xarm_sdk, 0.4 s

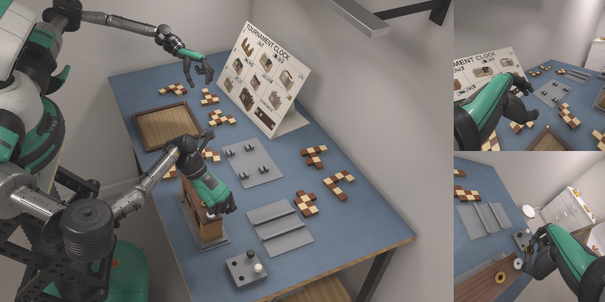R 534 -141 170, 0 0 -100, 79 -62 0, 9, tips 18 30 107, 18 63 108, 6 44 63, -10 42 57, -22 41 51. L 488 409 207, 16 -61 -78, -96 7 -26, 41, tips 14 -19 125, 24 -75 126, 6 -74 125, -10 -40 66, -21 -39 59. Base. Camera 520 -858 1096, 4 71 -70, 100 -5 0
right.set_servo_cartesian([533.6, -140.7, 169.7, -179.9, 0.0, 51.9])
right.set_gripper_position(79)
right.move_thumb(17.6, 29.9, 106.5)
right.move_index(18.2, 63.1, 107.7)
right.move_middle(6.3, 44.5, 62.9)
right.move_ring(-9.6, 41.8, 56.7)
right.move_little(-21.7, 41.4, 51.3)
left.set_servo_cartesian([487.7, 409.2, 206.8, -161.8, -35.3, -105.1])
left.set_gripper_position(361)
left.move_thumb(14.4, -18.9, 124.6)
left.move_index(24.1, -74.8, 125.9)
left.move_middle(6.5, -74.4, 125.3)
left.move_ring(-10.2, -40.2, 66.0)
left.move_little(-21.2, -39.5, 59.1)
base.move(0.0, 0.0, 0.0)

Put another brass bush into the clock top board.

right.set_servo_cartesian([499.4, -66.8, 163.4, -179.9, 0.0, 68.7])
right.set_gripper_position(0)
right.move_thumb(17.9, 32.8, 104.3)
right.move_index(19.0, 58.0, 105.6)
right.move_middle(6.3, 44.5, 62.8)
right.move_ring(-10.6, 42.7, 55.8)
right.move_little(-21.0, 40.6, 52.1)
left.set_servo_cartesian([488.0, 409.5, 207.0, -161.8, -35.3, -105.1])
left.set_gripper_position(363)
left.move_thumb(14.5, -18.5, 124.6)
left.move_index(24.1, -75.2, 125.9)
left.move_middle(6.4, -74.7, 125.2)
left.move_ring(-10.3, -40.3, 65.6)
left.move_little(-20.9, -39.5, 59.1)
base.move(0.0, -0.1, 0.0)
